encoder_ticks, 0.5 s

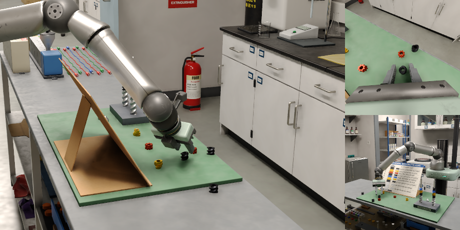R joints 24 71 -21 66 79 61 58, 688 -279 51, 53 43 -73, 64 -77 0, 35. Torso joints 587. Base. Camera 97 -1693 661, 35 88 -32, 93 -36 1
2323,2851,1810,2799,2943,2737,2709,35,587,0,0,2048

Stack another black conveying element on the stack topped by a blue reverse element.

2330,2878,1820,2782,2949,2727,2699,0,587,0,0,2048
